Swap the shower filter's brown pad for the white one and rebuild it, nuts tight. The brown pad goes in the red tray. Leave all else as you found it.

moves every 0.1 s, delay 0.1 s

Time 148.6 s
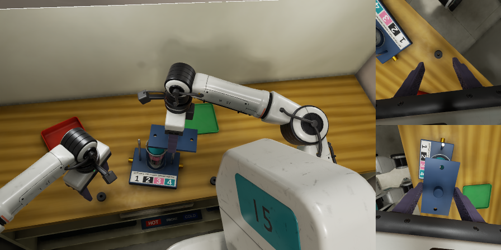C558 R504694359500600499508501600076e573636336 L454723327500600500451500413068e412649266

R482508500 L501532500500505500497
R492509501 L501520500500503500500
L501508500500502500497
R500501500 L500501500
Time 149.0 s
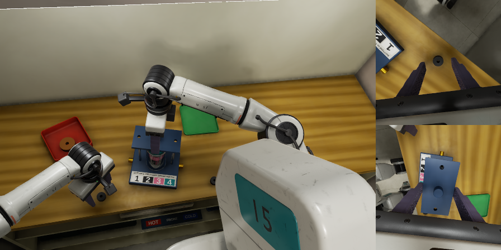C558 R497697359500600500508500600076e567638334 L455736327500600499445499417062e412651268

L500499500501500500497
hold
R500499501 L500500500500499500497
hold
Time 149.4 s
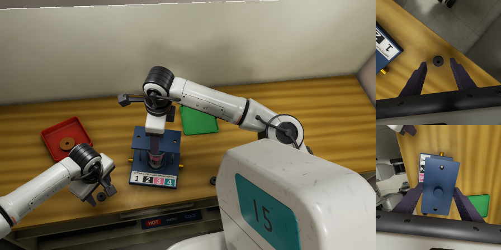C558 R497698359500600500508500600076e567638334 L454736327500600500444500417056e412651267

L500500500500500500497
hold
L500500500500500500497
R500500500500500500490 L500501500500500500493
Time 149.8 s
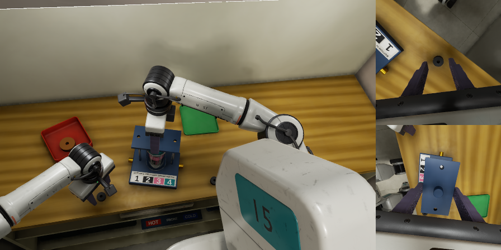C558 R497697359500600500508500600076e567638334 L454736327500600500445500417050e412651267

R500504500500500500490 L500507500
R501508500500500499490 L500514499
R501509500 L500515500
R500509500 L500513500
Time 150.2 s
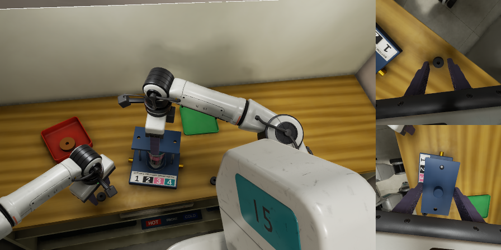C558 R497700359501600500508500600076e567640335 L454740327500600500445500417046e412653268

R500509500 L500507500
R500508500
hold
R500501500
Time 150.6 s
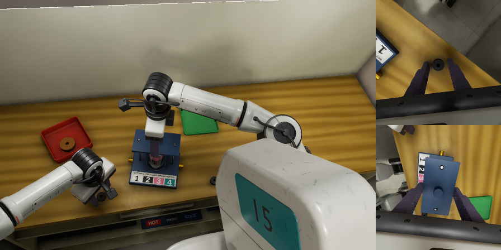C558 R497704359501600500508500600075e567641335 L454742327500600500445500417046e412653269

L500500500500500500460
L500500500500500500460
L500500500500500500460
hold
hold
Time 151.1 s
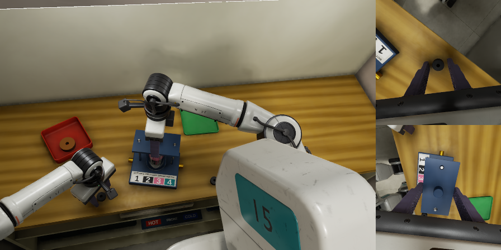C558 R497704359501600500508500600075e568641336 L454742327500600500445500417028e412653269

L500500500500500500472
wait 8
R500500499
R500501499
R500502500e501497499
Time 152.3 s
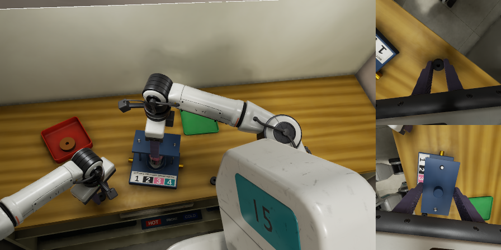C558 R497704359501600500508500600075e568641336 L454742327500600500445500417027e412653269

R500503500
R500504500
R500505500
R500504500
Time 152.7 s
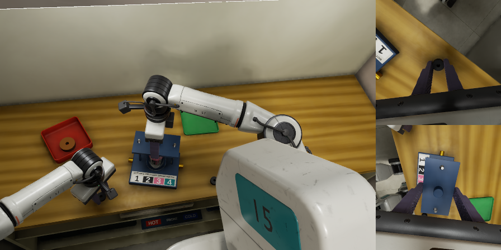C558 R497706359501600500508500600075e568641336 L454742327500600500445500417027e412653269

R500502500
R500501500
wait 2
R500501500500500500518
hold
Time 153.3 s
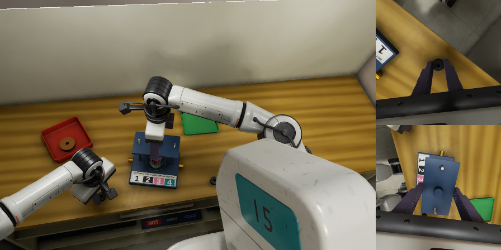C558 R497706359500600500508500600075e568641336 L454742327500600500445500417027e412653269

hold
hold
hold
hold
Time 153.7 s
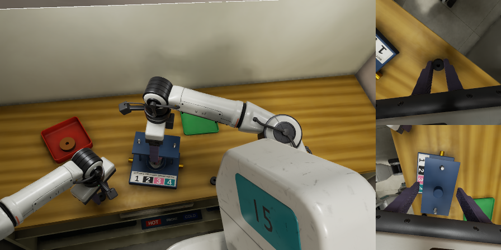C558 R497707359500600500508500600093e568641336 L454742327500600500445500417027e412653269

R500494500
R500484500
R502478499 L500495500
R506478498 L500486500
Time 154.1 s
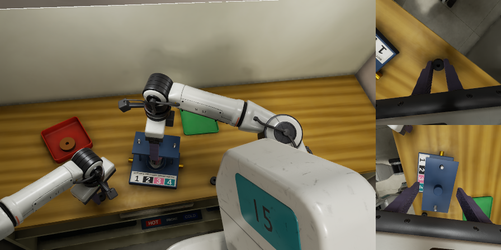C558 R497701359500600500507500600093e568639335 L454742327500600500445500417027e412653269

R516484497500500500460 L500474500
R530493494500500500460 L501463500
R542498491500500500460 L501455500
R550500488 L500450500
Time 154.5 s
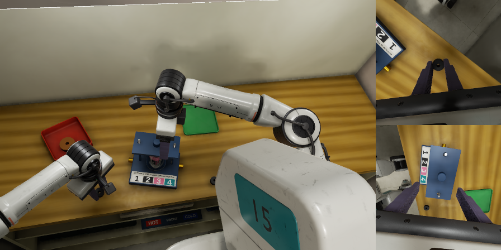C558 R509697356500600501507499600078e582634339 L455727327500600501445500417027e412650266

R553500487499500500467 L501449501499499500500
R554500487 L503450503499497500500
R554502487499500499500 L507454508499492500500e508479509
R552507487e550498498 L513462515500485500500e513475517
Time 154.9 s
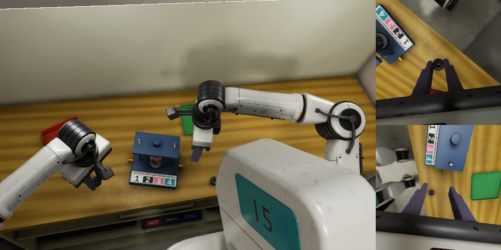C558 R532697350499600501507499600052e607631341 L456705329500600500450500414027e414643267

R546517489 L519473524500477501500e517475527
R536529492 L526484532500470500500e522477535
R523541495 L531493538500465500500e526479538
R512550498 L532499540500463500500e530482539
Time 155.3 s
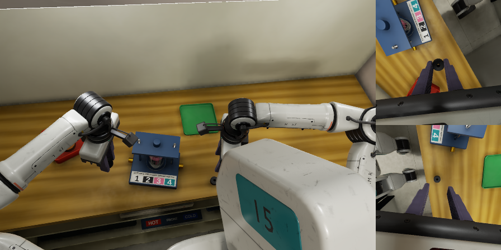C558 R547709345500600500507500600045e622635340 L467696341500600499490499400027e424632281

R505553499 L531501539501463500500
R501551499 L530502537501465500500
R499543500 L525502531501471500500
R499532500 L518501522501479500500
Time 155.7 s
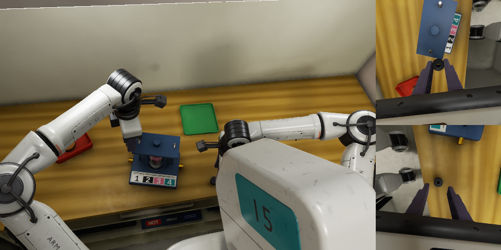C558 R549731345501600500507500600045e621645344 L480697357500600499540499408027e438628295

R500519500 L510500513501487500500
R500507500 L504500505
R500501500 L501500501501499499500
hold
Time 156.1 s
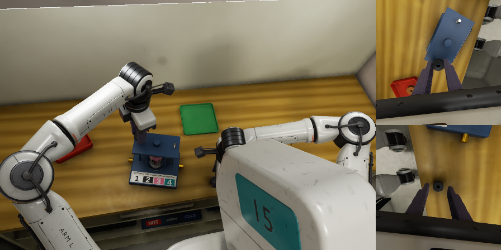C558 R548736345500600500507500600045e621648345 L483697360500600500550500414027e441627298

hold
R499507500 L500501499500497500500
R499514499 L500502499500493500500
R500515499 L499502500500490500500
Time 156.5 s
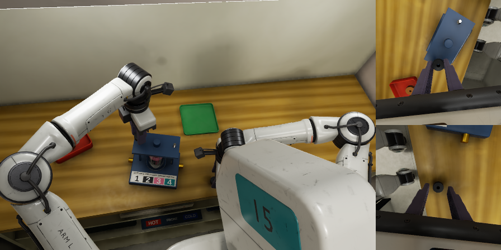C558 R548739345500600500507500600045e620649346 L483698360500600500555500416027e441627298

R500513500 L500503500499489500500
L501505500499492500500
R500502500500500500460 L500508500500496500500
R500500500500500500460 L499510500
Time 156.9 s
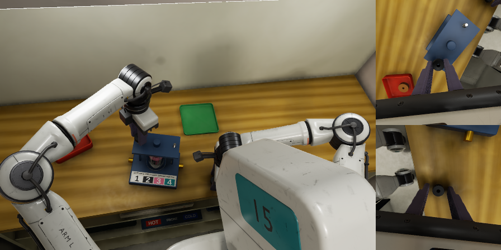C558 R548742345500600500507500600045e619651346 L483700360500600500564499423027e441627298

R500500500500500500460e499495499 L500511500
R500500500500500500460e500497500 L500507500
R500500500500500500474e500499500
hold
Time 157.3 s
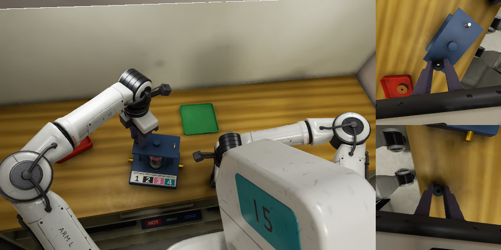C558 R548742345500600500507500600025e619650346 L483702360500600500565500424027e440628298

hold
hold
L500502500500523500500
L500502500500546500500
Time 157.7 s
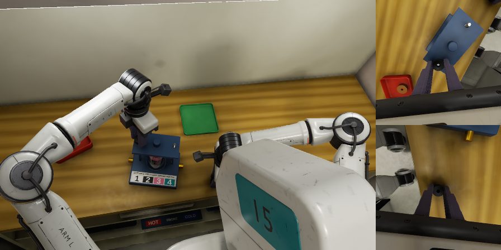C558 R548742345500600500507500600025e619650346 L483702360500600500554500416027e440629299

L500502500500555500500
L500502500500556500500e497507502
L500502500500557500500
L500502499500557500500
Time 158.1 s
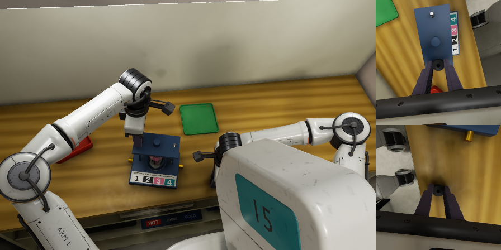C558 R548742345500600500507500600025e619650346 L483702360500600500475500403027e439633300

L500502499500556500500
L500502499500556500500
L500502499500557500500
L500502499500557500500
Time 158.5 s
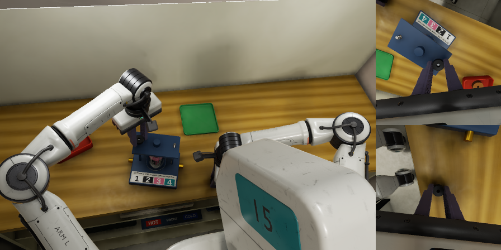C558 R548742345500600500507500600025e619650346 L483702360500600500411500454027e437637301

L500502499500556500500e497506501
L500502499500556500500
L500502499500557500500
L500502499500557500500
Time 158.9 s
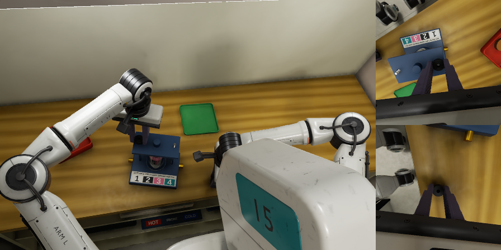C558 R548742345500600500507500600025e619650346 L483702360500600500406500535027e436640302

L500502499500556500500
L499502499500556500500e498506500
L499502499500557500500
L499502499500557500500
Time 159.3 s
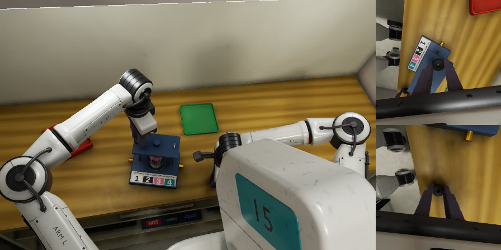C558 R548742345500600500507500600025e619650346 L483702360500600500464500593027e436643302

L499502499500556500500
L499502499500556500500
L499502500500556500500e499504501
L499502500500557500500
